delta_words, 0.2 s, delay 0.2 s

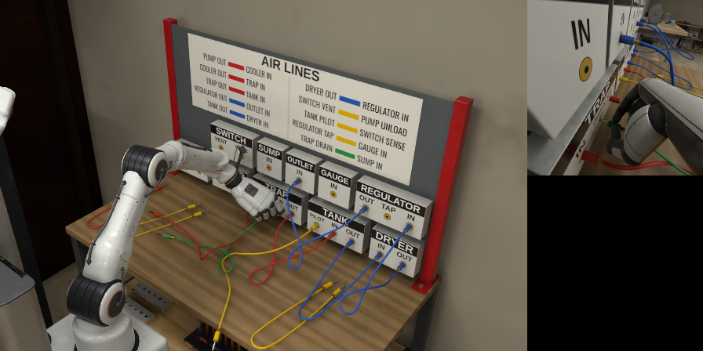R 30 1189 1655, 28 89 36, 78 0 -62, 0, tips 21 50 154, 26 78 157, 9 64 89, -14 61 79, -31 59 72. Base. Camera 1251, 0 53 85, 100 0 0

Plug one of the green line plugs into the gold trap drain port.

R right 3 down 2 away 2 ccw 1 close 1t503514494i503484490m500500500r500500500l501499501 B500500500
